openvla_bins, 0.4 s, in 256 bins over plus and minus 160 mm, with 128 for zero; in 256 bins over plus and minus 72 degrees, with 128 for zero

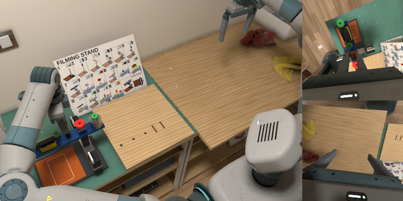R 385 -309 1283, -2 65 76, -90 33 -30, 128. L -322 101 1019, -2 64 77, -34 -73 60, 24. Camera 1123, 2 -64 -76

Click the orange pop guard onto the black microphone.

129 128 128 128 128 128 255 128 133 134 128 128 128 3
